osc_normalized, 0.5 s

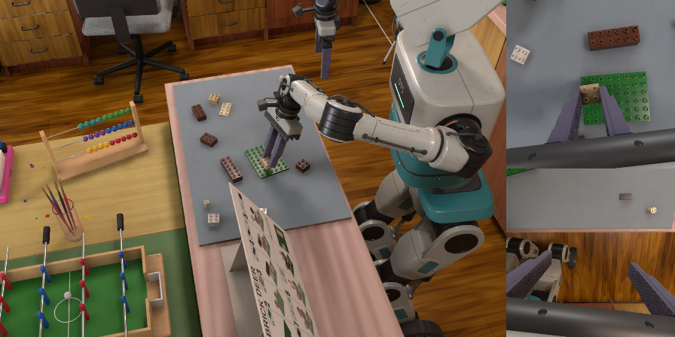R 305 -318 1023, 0 0 -100, 0 -100 0, 128. L 493 -37 884, 30 14 -94, 42 -91 0, 30. Base. Camera 562 1138 2112, -1 -68 -73, -100 5 -3

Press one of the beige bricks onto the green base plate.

[0.000, 0.000, 0.000, 0.000, 0.000, 0.000, -1.00, -0.046, -0.085, -0.090, -0.001, -0.008, -0.079, 1.00, 0.000, 0.000, 0.000]
